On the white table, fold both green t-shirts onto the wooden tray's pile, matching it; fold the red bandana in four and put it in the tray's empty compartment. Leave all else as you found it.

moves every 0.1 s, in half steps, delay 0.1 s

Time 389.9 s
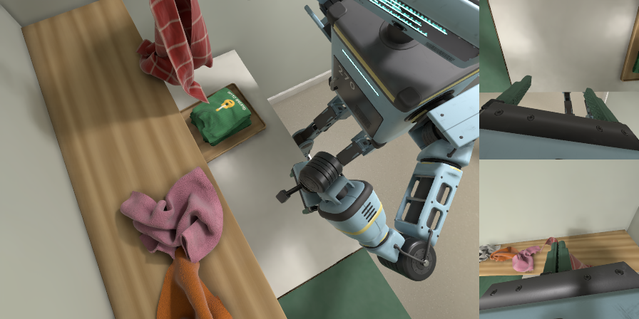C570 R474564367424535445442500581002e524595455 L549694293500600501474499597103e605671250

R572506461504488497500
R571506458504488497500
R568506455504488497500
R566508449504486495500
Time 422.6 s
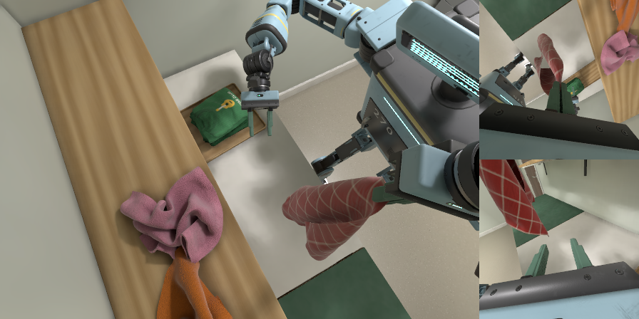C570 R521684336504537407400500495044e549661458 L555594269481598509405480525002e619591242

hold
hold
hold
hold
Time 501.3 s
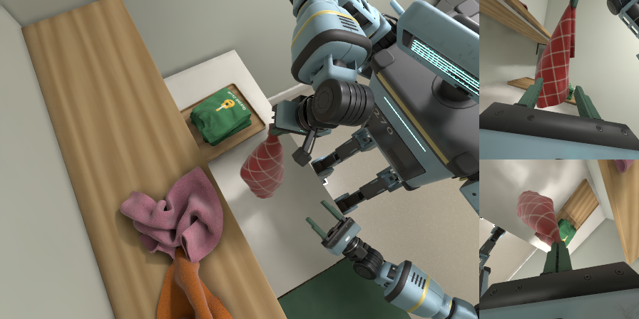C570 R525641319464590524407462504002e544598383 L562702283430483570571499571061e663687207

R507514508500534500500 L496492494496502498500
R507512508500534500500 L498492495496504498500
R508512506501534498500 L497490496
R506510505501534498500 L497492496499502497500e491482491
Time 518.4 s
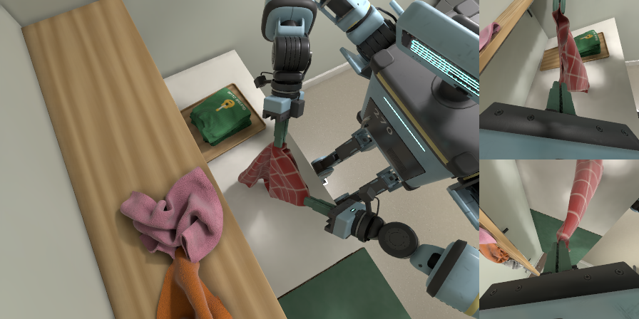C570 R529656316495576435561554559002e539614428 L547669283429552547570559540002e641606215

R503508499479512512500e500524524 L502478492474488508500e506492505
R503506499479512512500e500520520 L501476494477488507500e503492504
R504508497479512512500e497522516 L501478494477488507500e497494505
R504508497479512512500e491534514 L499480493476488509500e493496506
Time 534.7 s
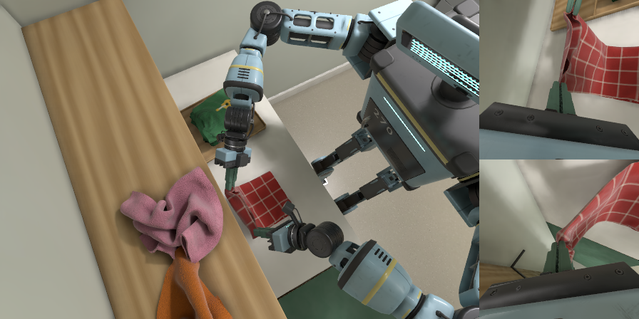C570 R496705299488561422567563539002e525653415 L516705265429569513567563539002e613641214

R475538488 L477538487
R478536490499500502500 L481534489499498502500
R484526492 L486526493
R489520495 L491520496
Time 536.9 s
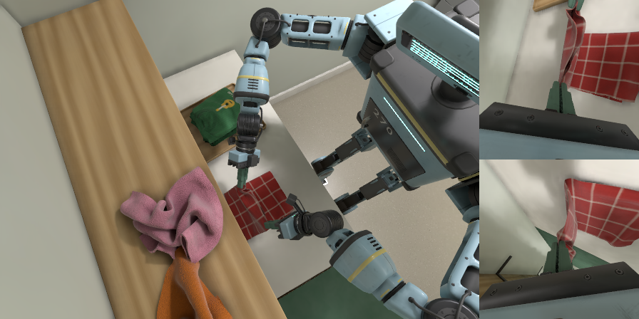C570 R507725307490561421566563541002e527663421 L528725274434575506569558544002e609655216

R539536525e515528525 L541534526499496493500
R539536525e517532526 L541536526499496493500
R537536524500498500500 L536536526499496493500
R535538523 L537538524499496493500
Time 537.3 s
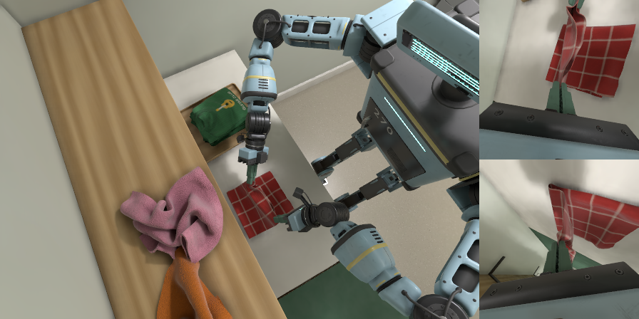C570 R516732312491561421566563541002e530669426 L537732279438578503571554545002e608659217

R534536522 L537536524499496493500
R535538523 L535538523499496493500
R534540522499500502500e529546527 L535540523498496495500e489526515
R530540521e532548526 L532538522
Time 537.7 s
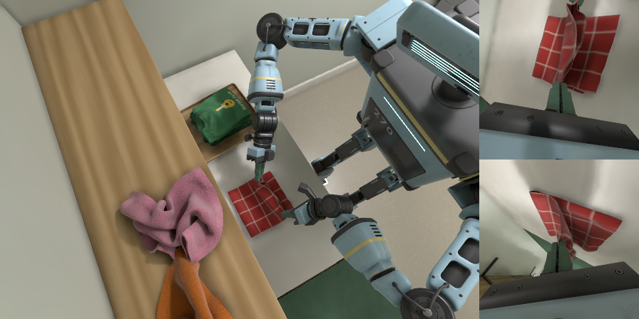C570 R523740317492561421565563542002e535677432 L544740284442581501572551547002e606666220

R526534519499498502500e532544522 L526534519
R520526514 L521526512501500498500
R514520509499500502500 L515518509
R506510505 L508510506
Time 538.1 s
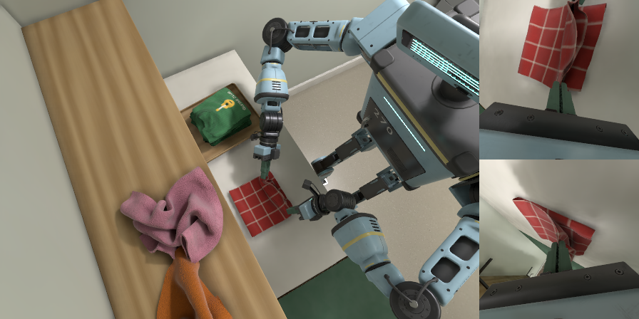C570 R529747321492561421564564542002e541686436 L550747288443582500572551547002e605671222

L504504502
hold
hold
hold
R504504502 L502502501
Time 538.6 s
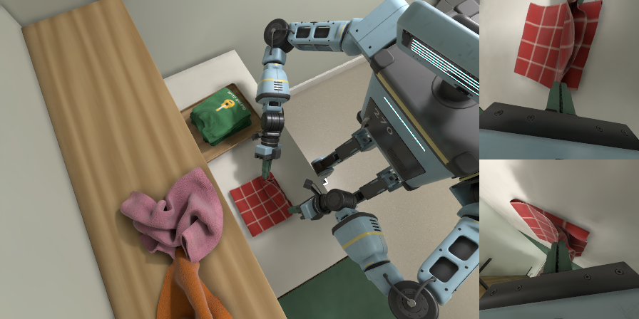C570 R530749322491560421564564542002e542687437 L552749289443582500573550547002e605672223

R507506503e512516508 L505506503
R510510507499500502500 L510508502
R513512510 L514510504
R514510509 L514510504
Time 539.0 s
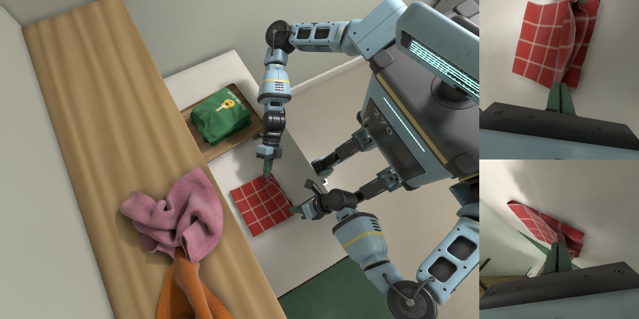C570 R532751323491560420564565542002e544690438 L553750289443582500573550547002e605674223

R512510508499500502500e520516509 L512510503
R510508507e520518509 L510508502
R506508505e514514507
L504504502
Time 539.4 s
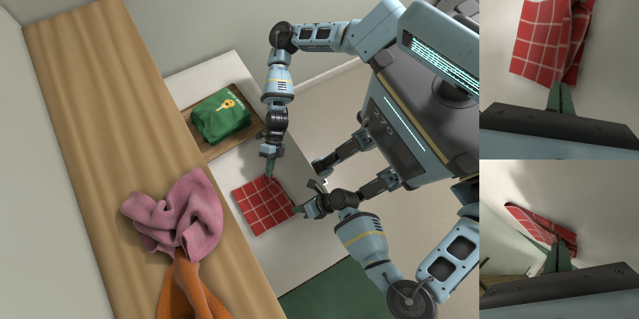C570 R535753324491560420563566542002e548693440 L556752290443582500573550547002e606675223

R500500500
hold
hold
R500498500500500500516 L500500500500500500514
L500498500
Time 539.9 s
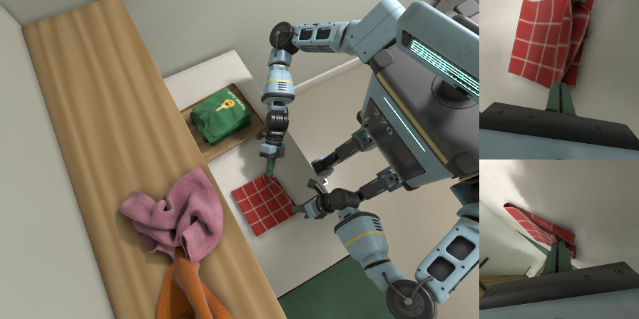C570 R535753324491559420563566541002e548694440 L556752290443582500573550547002e606676223

R500498500
R500498500 L500496500
hold
R500498500 L500498500
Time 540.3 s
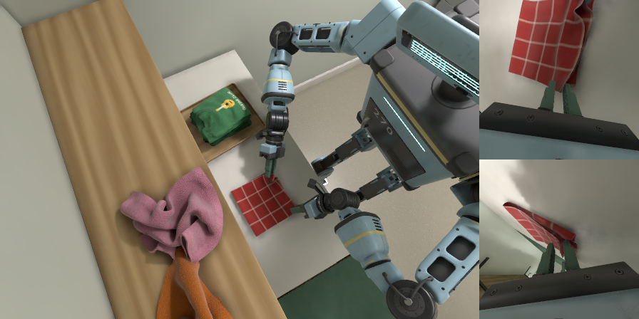C570 R535752324491560420563566542018e548694440 L556752290443582500573550547016e606676223

hold
hold
hold
R503498508 L506496501
R508494515 L512494503
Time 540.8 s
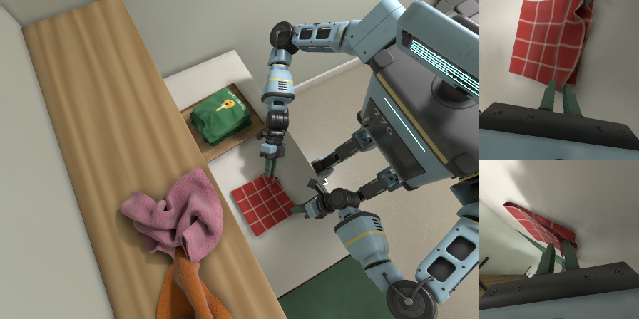C570 R535752324491559420563566541018e548693441 L556752290443582500573550547016e606676223

R513490519 L517490506
R515486520 L522488506
R517482519 L524484505
R519476516 L524478505
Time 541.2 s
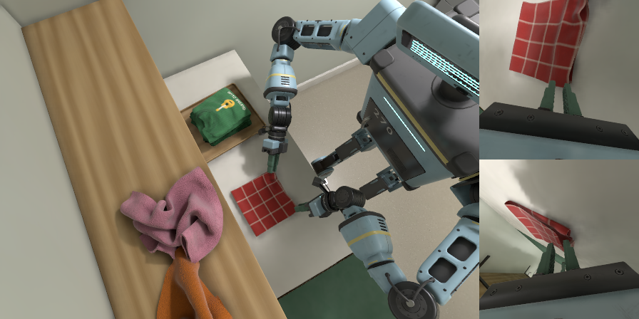C570 R537750329491560420563566541018e550692445 L560749291443582500573550547016e607676222

R516466512 L518468504e498480495
R512460508 L510460502e496472494
R505458503 L504460502e496474494
R503466499500498500500 L502466501e496478494
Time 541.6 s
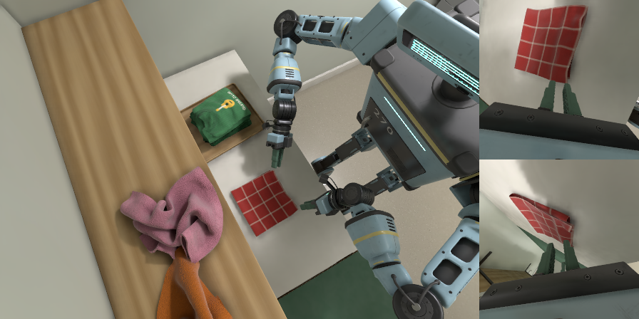C570 R540742331490559420563566541018e552689449 L563742292443582500573550547016e607672221

R500480500 L500480500
R500492500
hold
L500500500
R498500499501500498540 L498498499500500500540
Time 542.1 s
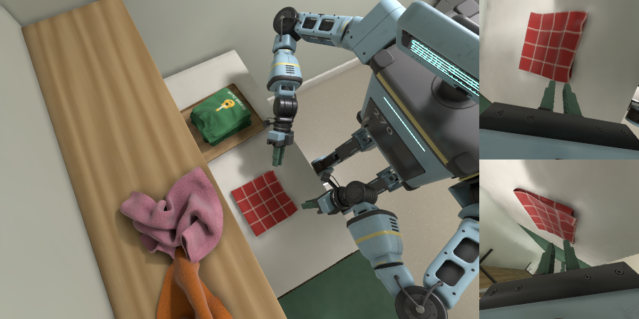C570 R541738331491560420563566542018e551686449 L563738292443582500573550547016e607669220

R486498493508504497540 L486496493501500494540
R472494485516506494538 L468494483502500490540
R457492478524508491500e458492454 L452494475503500484529
R449492472529510489500e449490439 L445494472503502479500
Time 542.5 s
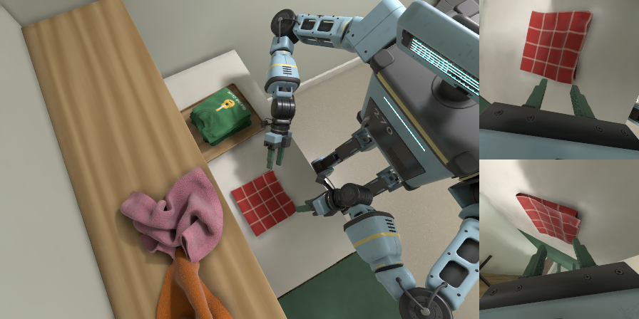C570 R537738329491566425566560545058e548686447 L559738290448585501575546548053e607667220

R446492470532510488500e449492430 L442492473501502478500
R448496469532510488500e454492423 L442494473501500478500
R450500470534512489500 L442498473503500479500
R448500469534512489500 L442498473503500479500
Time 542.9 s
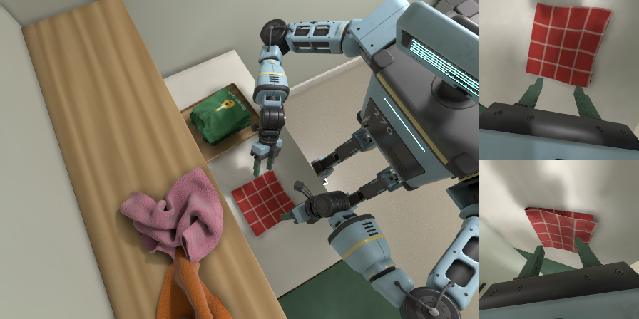C570 R527737324492580441573545551060e538685433 L548737285460592502581534548061e604659221

R450506470532510488500 L446504474504500478500
R449506467532510488500 L445504476504500478500
R452510466532512488500 L446510479503500479500
R453514464532512488500 L446516479501502478500
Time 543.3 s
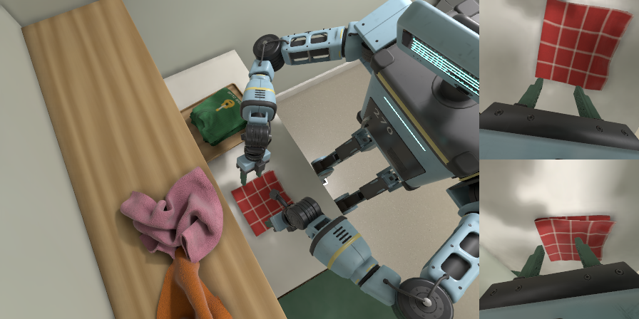C570 R514738316496594466581523553060e531683414 L534737278478597504586517549061e599656225

R453518464534510489500 L445520481501502478500
R454520465531510490500 L449520482502500481500
R464516472525508494500 L459518488502500486500
R477512483518506495500 L473512492501500489500
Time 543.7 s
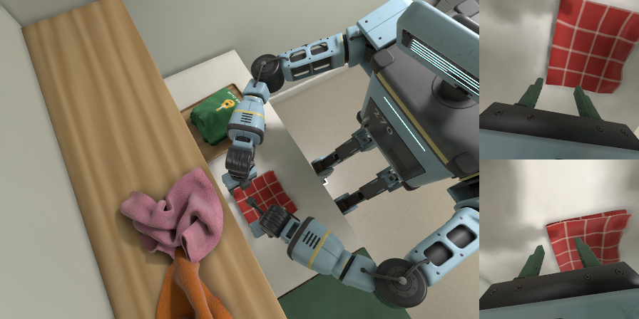C570 R504741309502599488587504550060e528680390 L523741275493600506587503548061e591661235

R488506492 L486506496
R496502498502502501500
L500500500500500500500
R500500500
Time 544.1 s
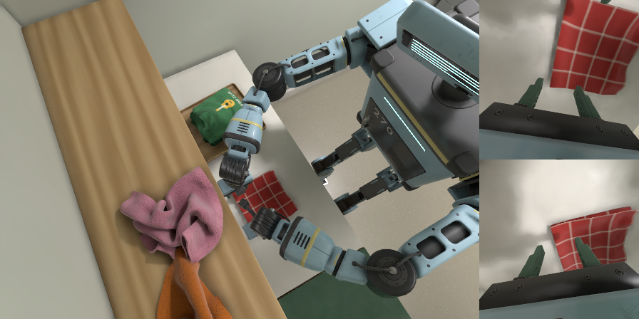C570 R502742307503600494588500548060e529679381 L520742274497600506588500548061e589663240

hold
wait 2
R500510500 L500510500
R500522500 L500522500
R502534501 L500534500
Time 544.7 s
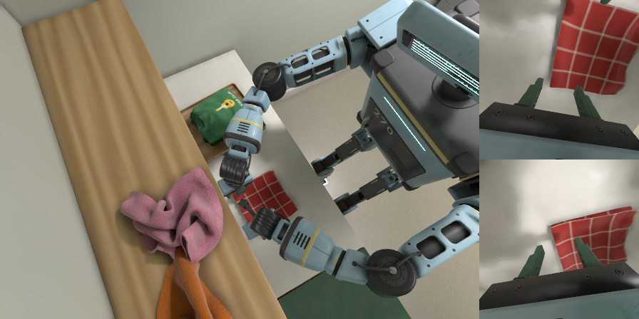C570 R502743307503600494588500548060e529679382 L520743274497600506588500548061e589664240

R500538500 L500540500
R500542500 L504544502
R502540501 L503540499
R502532501 L503532499
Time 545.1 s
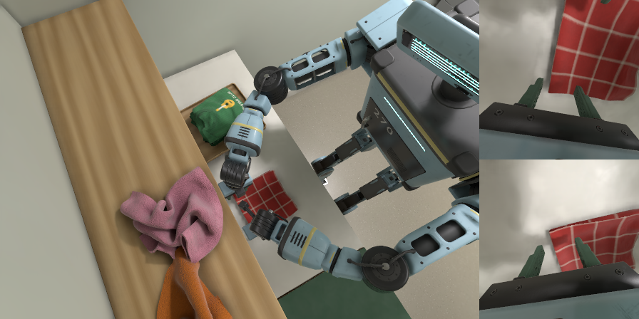C570 R502751307503600494588500548060e531683380 L521751274497600506588500548061e588669242

R500520500500500500500 L500522500499498502500
R502510501
R502504501 L500502500500500500500
hold
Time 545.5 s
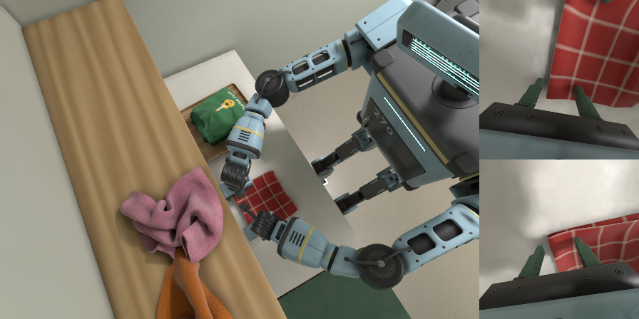C570 R503756307503600494588500548060e532685379 L521756274496600506587500549061e588672243

L500500500
hold
R500502500 L499504502
R500506500 L499506502
R500508500 L500508500
